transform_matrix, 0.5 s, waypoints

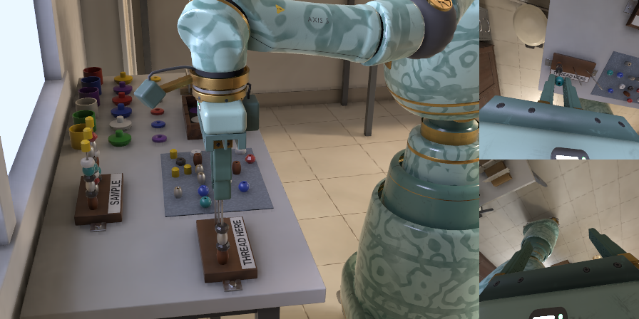R 334 -307 277, 0 0 -100, 0 -100 0, 110. L 510 615 133, 1 0 -100, 12 -99 0, 17. Camera 501 1329 520, -2 -90 -44, -100 2 -1
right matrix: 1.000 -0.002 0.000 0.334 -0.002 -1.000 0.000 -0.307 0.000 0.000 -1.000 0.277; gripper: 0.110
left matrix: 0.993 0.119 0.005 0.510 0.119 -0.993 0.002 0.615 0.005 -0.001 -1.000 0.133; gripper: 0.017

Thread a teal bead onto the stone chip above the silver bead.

right matrix: 1.000 -0.002 0.000 0.334 -0.002 -1.000 0.000 -0.307 0.000 0.000 -1.000 0.276
left matrix: 0.993 0.119 0.006 0.510 0.119 -0.993 0.001 0.615 0.006 -0.001 -1.000 0.115; gripper: 0.000
